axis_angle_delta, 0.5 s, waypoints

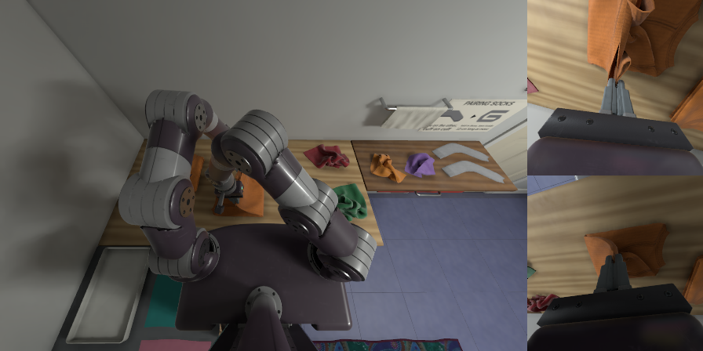R 284 125 968, 1 -11 -99, 0 99 -11, 4. L 438 125 967, -1 -17 -99, -1 99 -17, 3. Base. Head 0 60. Camera 9 18 1650, 50 -1 -87, 0 -100 1

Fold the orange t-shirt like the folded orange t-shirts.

right position: 0.0 6.1 -3.1; rotation: -0.99 0.14 -0.05 1.8; gripper: 0.0
left position: -0.1 5.9 -3.2; rotation: 0.86 0.14 0.49 0.1; gripper: 0.0
base: 0.0 0.0 0.0
